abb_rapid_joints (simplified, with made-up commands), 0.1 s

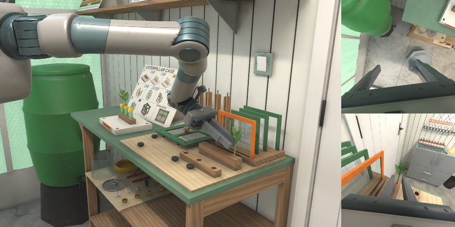R joints 95 67 -135 107 -135 105 -29, 429 -697 94, -16 -87 -47, -98 18 0, 26. L joints 109 79 -82 128 -70 108 -127, 396 418 339, 0 0 -100, 0 -100 0, 128. Torso joints 785. Base. Camera -484 -1012 456, 83 50 -26, 52 -86 0
T_ROB_R: MoveAbsJ [94.9,67.4,-134.6,107.2,-134.5,105.1,-28.8], v10, fine, tool0;
T_ROB_R: g_MoveTo 26.1;
T_ROB_L: MoveAbsJ [108.8,78.6,-81.7,128.1,-69.9,108.3,-126.9], v10, fine, tool0;
T_ROB_L: g_MoveTo 128.0;
Set_torso [785.1];
Set_base [0.0,0.0,0.0];

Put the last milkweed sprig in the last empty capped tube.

T_ROB_R: MoveAbsJ [93.2,68.3,-133.8,105.6,-136.1,103.5,-29.7], v100, fine, tool0;
T_ROB_L: MoveAbsJ [107.5,78.7,-80.8,128.3,-70.3,108.2,-126.9], v60, fine, tool0;
Set_torso [788.2];
